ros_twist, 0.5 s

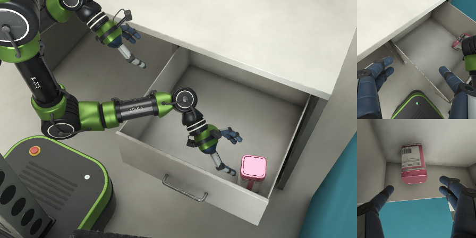R 288 -673 155, 23 -71 -67, 96 30 2, 94, tips 0 -56 145, 12 55 147, -12 55 147. L 383 -299 342, 41 -46 -79, -74 -67 0, 94, tips 0 56 146, 12 -56 146, -12 -55 147. Camera -309 -800 1213, 50 26 -83, 46 -89 -1

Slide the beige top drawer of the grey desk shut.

right_twist: {linear: {x: -0.177, y: -0.013, z: 0.094}, angular: {x: 0.08, y: 0.02, z: 0.23}}
right_gripper: {position: 0.095}
right_thumb: {thumb_x: 0.000, thumb_y: 0.000, thumb_z: 0.000}
right_index: {index_x: 0.000, index_y: 0.000, index_z: 0.000}
right_middle: {middle_x: 0.000, middle_y: 0.000, middle_z: 0.000}
left_twist: {linear: {x: 0.000, y: 0.000, z: 0.000}, angular: {x: 0.00, y: 0.00, z: 0.00}}
left_gripper: {position: 0.094}
left_thumb: {thumb_x: 0.000, thumb_y: 0.000, thumb_z: 0.000}
left_index: {index_x: 0.000, index_y: 0.000, index_z: 0.000}
left_middle: {middle_x: 0.000, middle_y: 0.000, middle_z: 0.000}
